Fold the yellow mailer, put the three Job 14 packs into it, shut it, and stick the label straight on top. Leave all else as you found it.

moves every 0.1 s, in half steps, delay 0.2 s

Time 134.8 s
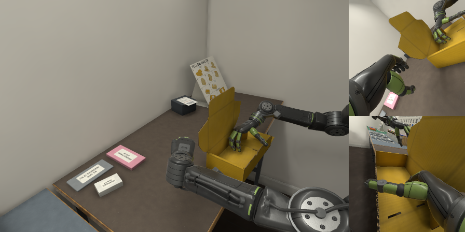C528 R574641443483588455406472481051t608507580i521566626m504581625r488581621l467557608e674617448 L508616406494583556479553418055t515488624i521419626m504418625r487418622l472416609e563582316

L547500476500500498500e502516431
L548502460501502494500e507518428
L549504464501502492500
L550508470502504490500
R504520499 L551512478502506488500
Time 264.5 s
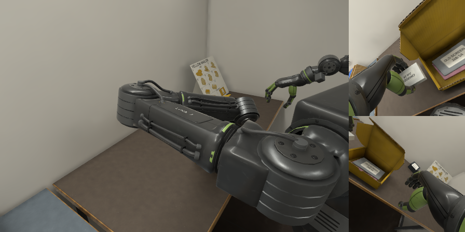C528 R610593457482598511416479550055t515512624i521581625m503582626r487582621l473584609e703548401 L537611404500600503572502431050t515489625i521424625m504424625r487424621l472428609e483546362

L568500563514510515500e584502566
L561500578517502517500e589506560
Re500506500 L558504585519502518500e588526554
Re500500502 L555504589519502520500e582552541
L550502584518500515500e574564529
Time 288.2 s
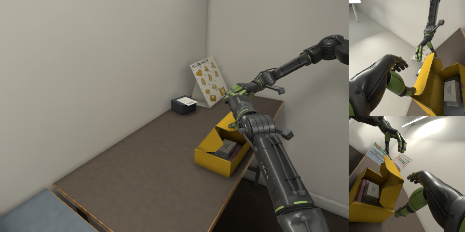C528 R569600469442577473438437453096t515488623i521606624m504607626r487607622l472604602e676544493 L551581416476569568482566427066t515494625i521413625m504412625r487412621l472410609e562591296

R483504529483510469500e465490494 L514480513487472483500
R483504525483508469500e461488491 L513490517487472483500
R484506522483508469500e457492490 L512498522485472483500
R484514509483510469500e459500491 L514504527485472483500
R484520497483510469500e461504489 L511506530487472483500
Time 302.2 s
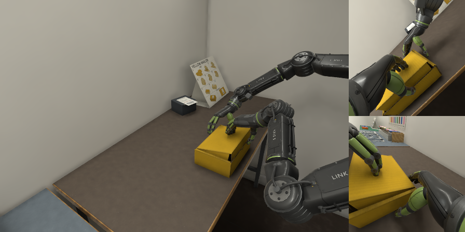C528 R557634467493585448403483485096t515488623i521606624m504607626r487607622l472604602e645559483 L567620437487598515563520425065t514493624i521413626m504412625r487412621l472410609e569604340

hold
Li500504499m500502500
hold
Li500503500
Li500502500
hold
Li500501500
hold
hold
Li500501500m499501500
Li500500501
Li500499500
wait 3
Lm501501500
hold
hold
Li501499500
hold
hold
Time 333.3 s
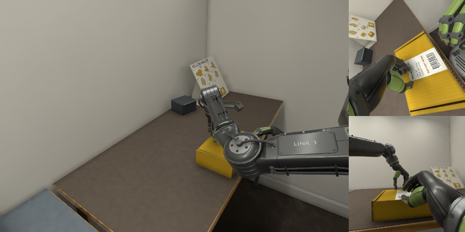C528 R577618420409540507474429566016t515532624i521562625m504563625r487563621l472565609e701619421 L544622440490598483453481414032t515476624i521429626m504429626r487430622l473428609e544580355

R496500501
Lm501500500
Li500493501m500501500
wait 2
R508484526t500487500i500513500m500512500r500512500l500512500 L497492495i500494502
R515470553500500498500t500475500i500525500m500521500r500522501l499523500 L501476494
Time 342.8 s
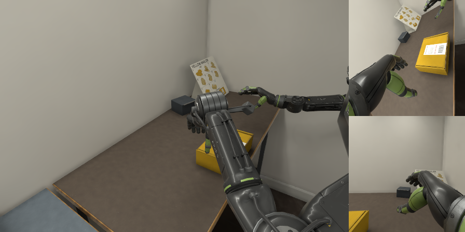C528 R587605491411545509470430564080t515499624i521594625m504594625r487595621l472596607e712596461 L524594396499599514507514401080t515501624i521406626m504406626r487405622l472404607e540580298

done
